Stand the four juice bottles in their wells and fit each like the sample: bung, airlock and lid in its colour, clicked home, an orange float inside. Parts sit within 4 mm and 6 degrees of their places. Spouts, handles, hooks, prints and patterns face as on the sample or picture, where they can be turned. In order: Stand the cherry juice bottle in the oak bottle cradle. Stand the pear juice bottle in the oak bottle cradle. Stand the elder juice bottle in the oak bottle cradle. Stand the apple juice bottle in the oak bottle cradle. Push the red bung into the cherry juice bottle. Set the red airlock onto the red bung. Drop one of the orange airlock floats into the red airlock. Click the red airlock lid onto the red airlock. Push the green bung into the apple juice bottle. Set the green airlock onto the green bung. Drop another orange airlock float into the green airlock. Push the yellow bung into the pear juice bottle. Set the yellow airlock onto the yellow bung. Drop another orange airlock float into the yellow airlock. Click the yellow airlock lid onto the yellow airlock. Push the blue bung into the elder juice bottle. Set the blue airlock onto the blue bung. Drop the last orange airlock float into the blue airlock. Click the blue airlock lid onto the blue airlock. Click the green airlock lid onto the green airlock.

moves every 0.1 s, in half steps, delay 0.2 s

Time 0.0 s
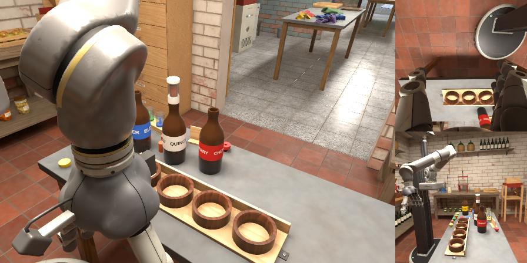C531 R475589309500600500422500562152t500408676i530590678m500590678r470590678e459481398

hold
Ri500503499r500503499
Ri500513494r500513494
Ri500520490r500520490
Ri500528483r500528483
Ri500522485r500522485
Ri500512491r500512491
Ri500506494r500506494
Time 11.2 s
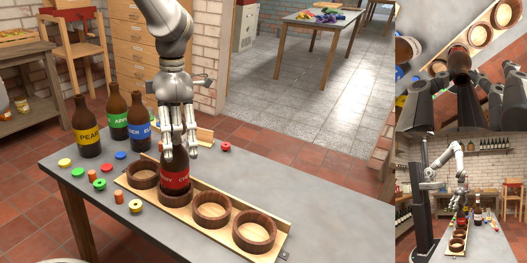C531 R485598407502600493523493403026t500474674i530599675m500524677r470599675e418459432

Rt500497500m500502500
R500500500t500496500m500503500
R498486501t500489501i500512492m500510500r500512492
R498470501i500519488m500510500r500519488
R496458501t500493501i500519487m500507500r500519487
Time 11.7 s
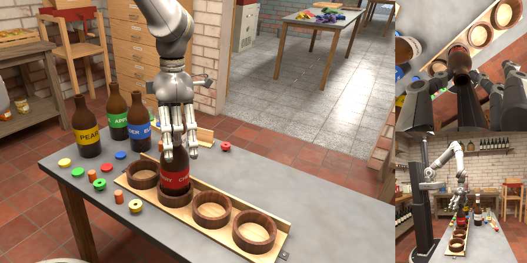C531 R486598407502600493523493403035t500470675i530599675m500528678r470599675e418459432

R492452503500498500500i500514489r500514489
R475456517501494502500
R454462532501490502500i500503497r500503497
R434472545500482500500
R424478552500472500500i500504497r500504497
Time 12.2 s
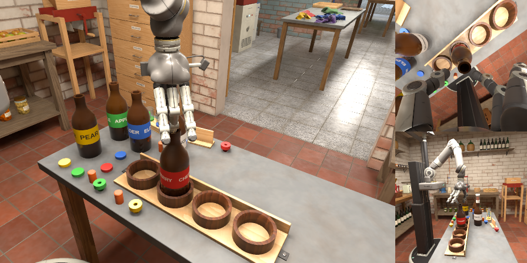C531 R481587410502600494526493404051t500462676i530617664m500536678r470617664e410452429

R421486554498468501500
R422492553498466501500
R424496552501466502500i500505496r500505496
R423498550501464502500i500505495r500505495
R423500550501464502500
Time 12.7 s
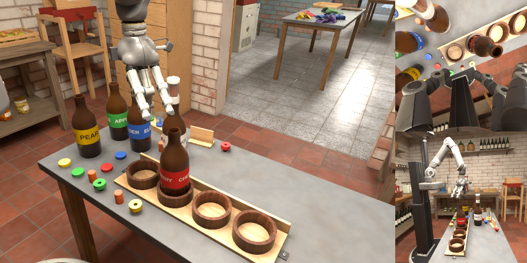C531 R461582424504600494552493415051t500462676i530620661m500536678r470620661e391442425

R424502552498466501500i500504496r500504496
R424504552498466501500i500503497r500503497
R424508552501464502500i500503497r500503497
R423510550501464502500
R424510552501466502500i500503497r500503497
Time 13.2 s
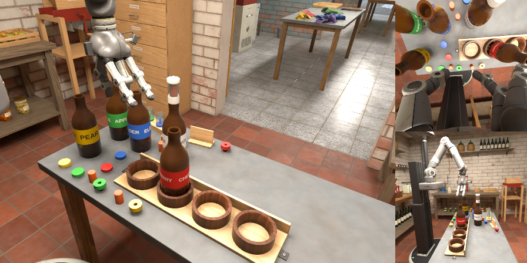C531 R439583439506600495577493437051t500462676i530620661m500536678r470620661e378437420

R424510552501466502500i500503497r500503497
R423510550501466502500i500503497r500503497
R421508551501466502500i500503497r500503497
R421508554501470502500
R429508549501478502500
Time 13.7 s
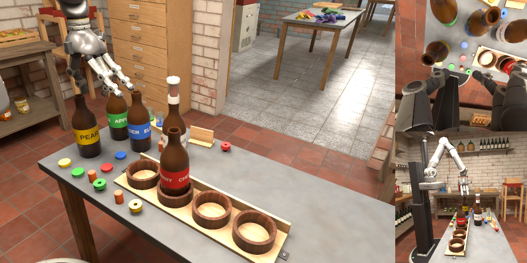C531 R418586453506600498594493466051t500462676i530617664m500536678r470617664e369436419

R441508541501488502500
R459506525500494500500i500506495r500506495e474510508
R479506515e482508505
R490504507501500502500e495504503
R497502502i500505496r500505496
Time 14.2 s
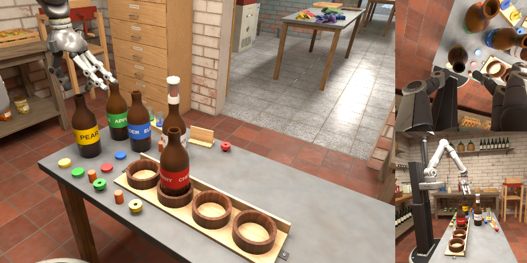C531 R402588464507600498598493481051t500462676i530617664m500536678r470617664e361438420

Ri500505496r500505496
Ri500505496r500505496
Ri500504496r500504496
hold
R500502500
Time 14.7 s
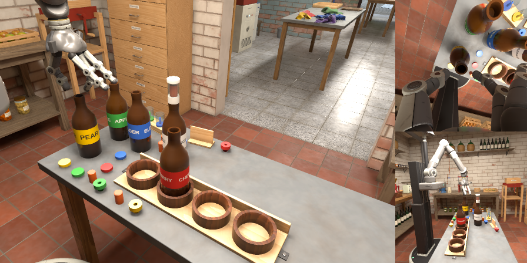C531 R401588464506600499598494481051t500462676i530622659m500536678r470622659e360439421

R502514499
R503530498t500504500m500496500
R503544498t500512500m500488500
R502550496t500512500
R502542496t500512500m500488500
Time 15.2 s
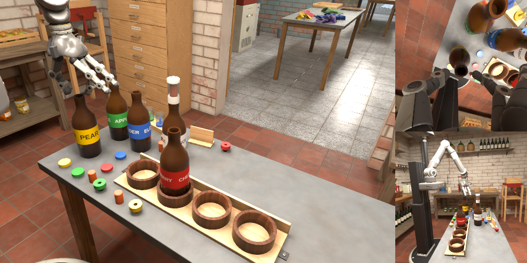C531 R402593464506600499598494481048t500463676i530624657m500535678r470624657e361441424

R502526499t500504499i500499501m500495499r500499501
R502512499t500514494i500495504m500478491r500495504
Rt500525488i500493506m500461480r500493506
Rt500531485i500492506m500455474r500492506
Rt500530486i500492506m500456475r500492506
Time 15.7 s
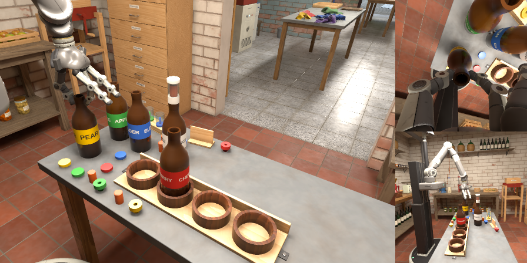C531 R402601464506600499598494481027t500473675i530622659m500524677r470622659e363445431

Rt500531486i500492506m500454475r500492506
R500498500i500492505r500492505
R500488500i500492505r500492505
R502476499i500492505r500492505
R511468495i500492505r500492505
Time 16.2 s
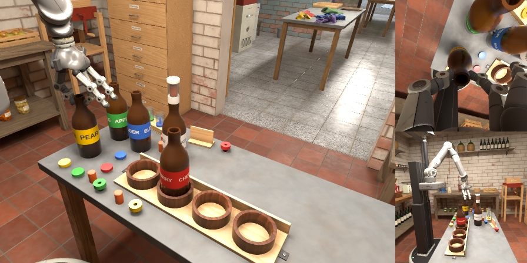C531 R402601464506600499598494481026t500474674i530610668m500524677r470610668e364445431

R523464487i500492505r500492505
R538462474i500491504r500491504
R552460462
R562450445
R573450433
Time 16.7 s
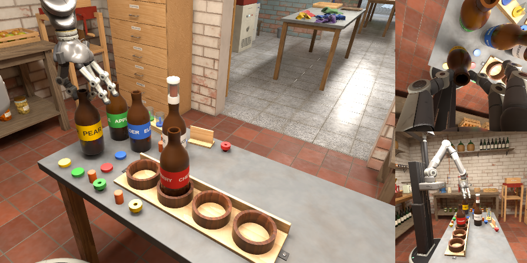C531 R408594460506600499598494481026t500474675i530597675m500524677r470597675e365441426

R573458423
R571466420
R566470419
R563472415
R564474413
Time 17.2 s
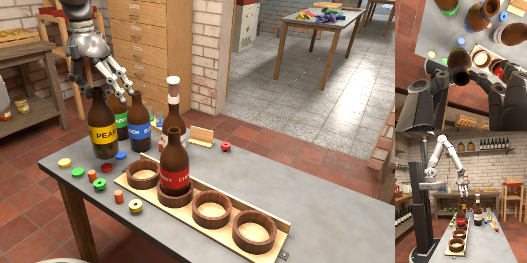C531 R427584440505600499598495481026t500474675i530595676m500523677r470595676e376433412

R562476409
R559478409
R559482409499502498500
R559486409
R562486409
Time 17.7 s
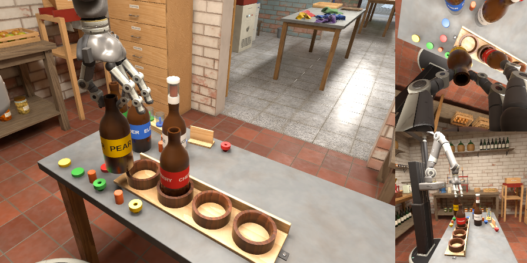C531 R444579415505600499598495481026t500474675i530595676m500523677r470595676e386429400

R564488410499502498500
R567492413
R574496420498502497500
R581498427
R590500443
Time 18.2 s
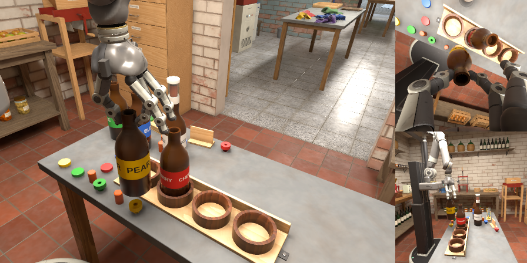C531 R462578390506600499598494479026t500474675i530595676m500523677r470595676e397430395

R598500459
R604502485
R605502505
R601502523e561550536
R590500533e551548535
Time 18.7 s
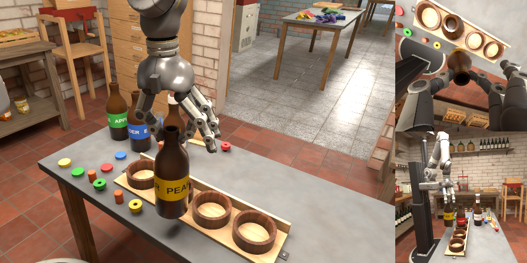C531 R489581379506600499598494479026t500474675i530595676m500523677r470595676e417439399

R574498534e539538525
R556496529e527530515
R535494522501502497500e517520510
R517494515e509510506
R508492509e503504501
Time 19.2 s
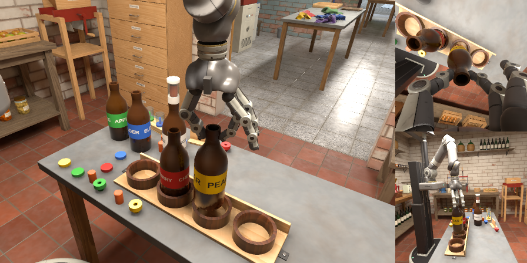C531 R510584387506600498597494479026t500474675i530595676m500523677r470595676e431451407

Re502500499
hold
hold
R498490501
hold
